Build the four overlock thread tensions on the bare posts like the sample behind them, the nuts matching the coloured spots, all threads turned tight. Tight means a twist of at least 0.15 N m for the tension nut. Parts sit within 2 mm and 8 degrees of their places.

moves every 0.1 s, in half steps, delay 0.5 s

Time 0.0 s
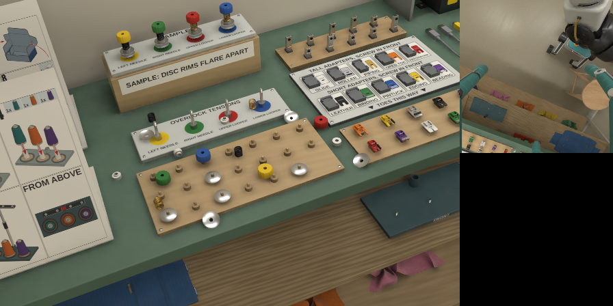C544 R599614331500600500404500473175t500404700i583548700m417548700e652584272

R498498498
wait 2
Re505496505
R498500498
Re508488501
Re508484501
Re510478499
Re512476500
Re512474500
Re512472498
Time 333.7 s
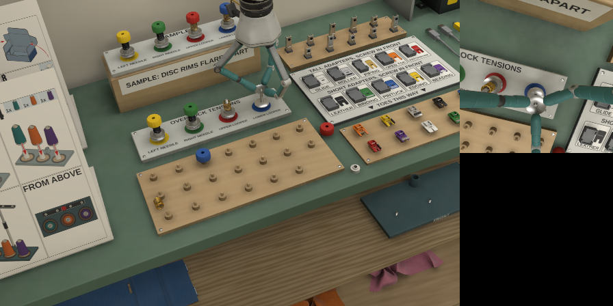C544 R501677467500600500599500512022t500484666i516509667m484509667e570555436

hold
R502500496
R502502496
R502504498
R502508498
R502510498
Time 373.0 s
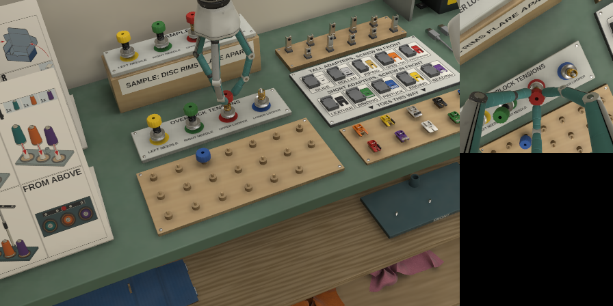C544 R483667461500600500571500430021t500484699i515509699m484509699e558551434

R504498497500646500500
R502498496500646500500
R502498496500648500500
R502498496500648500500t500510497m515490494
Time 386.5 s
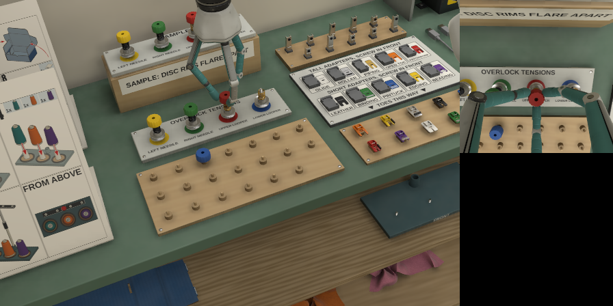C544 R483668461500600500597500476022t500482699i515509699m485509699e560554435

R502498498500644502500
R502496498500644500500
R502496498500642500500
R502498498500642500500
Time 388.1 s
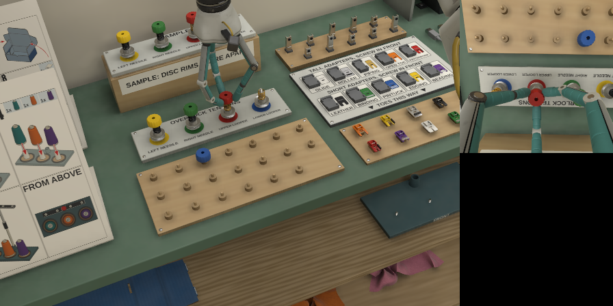C544 R483669461501600500401501514022t500482699i515509699m485509699e542536424

R502496498500446500500t500499500i501500500m499501500
R502498498500404500500t500498500i501501500m499501500
R502498498500374500500i502501499m498501499
R502498498500362500500t500498500m498501500
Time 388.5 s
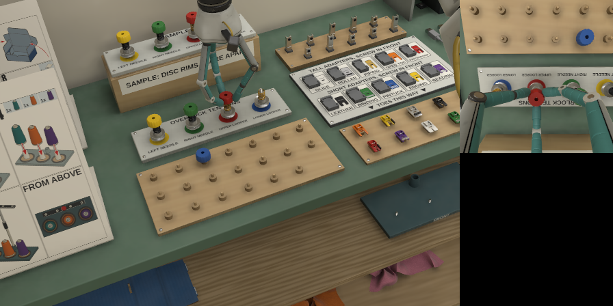C544 R483669461500600500401500515022t500482699i515509699m485509699e542536424

R502496498500360500500i502501500e536548531
R502496498500358500500t500498500
R502496498500358500500m499500500
R502498498500358500500
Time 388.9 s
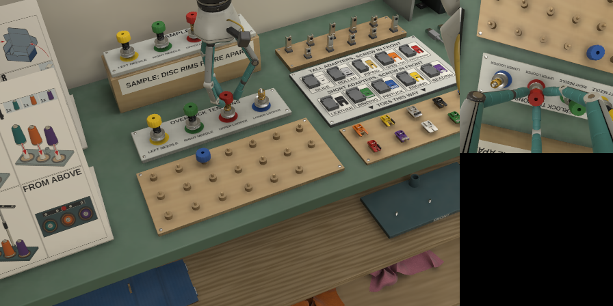C544 R483669461500600500402500479026t500480700i517510699m483510699e544537425

R502498498500358500500
R502498498500358500500
R502496498502358500500
R502496498502358500500m499500500
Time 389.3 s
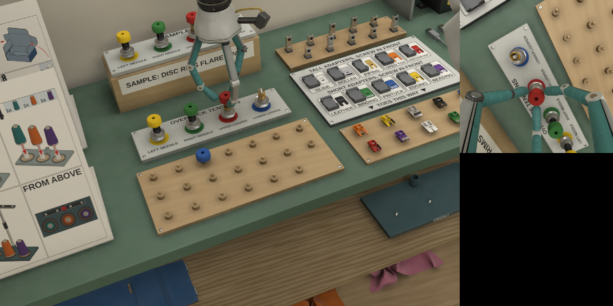C544 R483668461500600500449500414030t500478700i519511699m482511699e551543430

R502496496500358500500
R502498498500358500500
R502498498500358500500
R502496498500358500500
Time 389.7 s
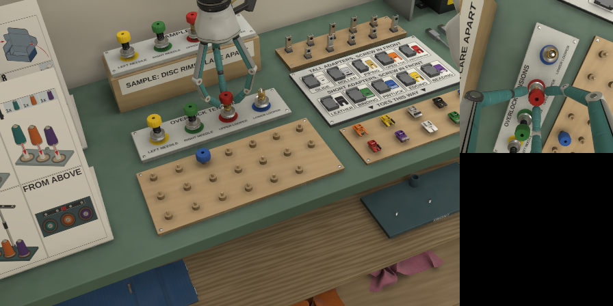C544 R483669461500600499531499405031t500478700i519511699m481511699e555549433

R502496498500358500500e511534511
R502496498500358500500
R502498496500358500500
R502496496500356500500
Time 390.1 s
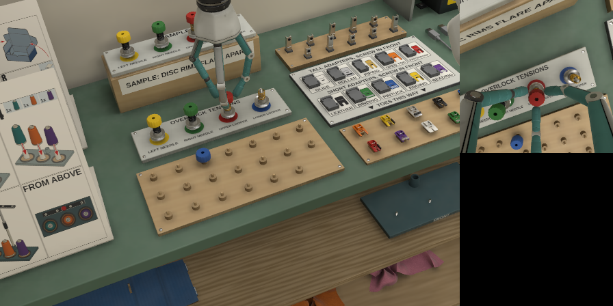C544 R483669461500600500591500459032t500478700i519511699m480511699e558553435

R502496496500356500500
R502496498500358500500
R502498498500358500500e505532509
R502498498500358500500
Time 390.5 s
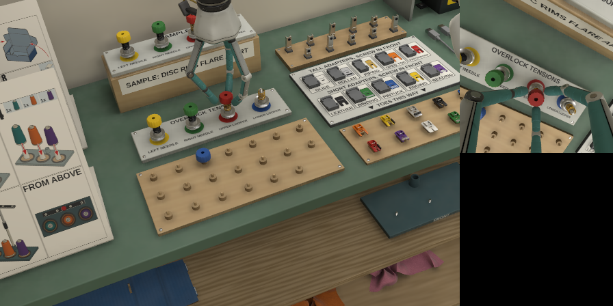C544 R483669461500600500591500541032t500478700i519511699m480511699e561557436

R502498498500358500500
R502498498500366500500
R500496498500404500500
R502496498500448500500
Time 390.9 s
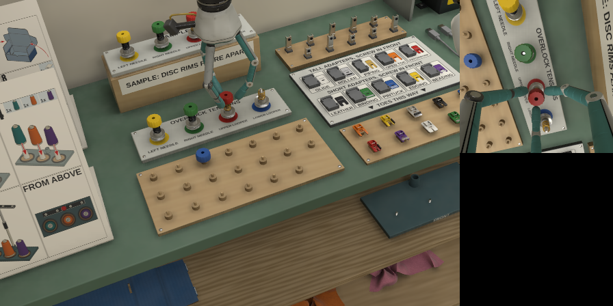C544 R483668461500600500530500595032t500478700i519511699m480511699e563559437

hold
hold
hold
hold
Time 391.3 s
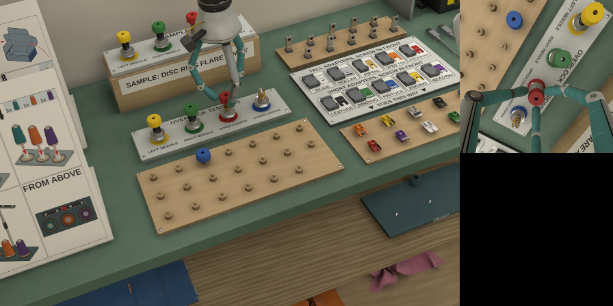C544 R483669461500600500452500587032t500478700i519511699m480511699e564563438

R500498498500504500500t500505500i496498500m504498500
R501498496500516500500
R501498496500554500500t500505500i496498500m504498500
R500498498500596500500t500500499i501500500m504498500
R502498498500626500500t500502499i498499499m502499499
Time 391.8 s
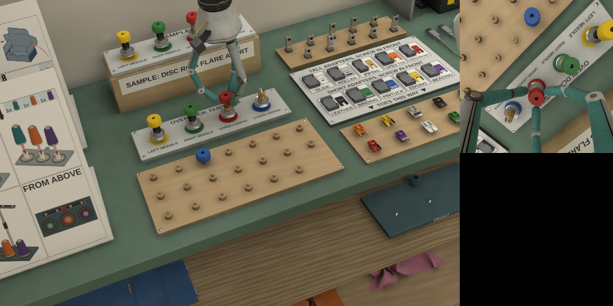C544 R483668461500600500440500580032t500478700i519511699m480511699e565563438

R502498498500638500500t500507498i492496497m507495497e488496498
R502496496500642500500t500510497i488494496m508493496
R500496498500642500500m508493497
R502496498502642500500
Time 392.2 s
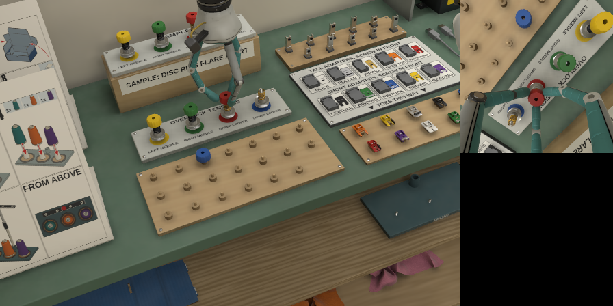C544 R483669460500600500455500589024t500482700i516509699m484510699e564563438

R502496498502642500500m509493497
R502496498502642500500t500509498e490492497
R502496498500644502500m510492497
R502496498500644502500i489493496m510492496
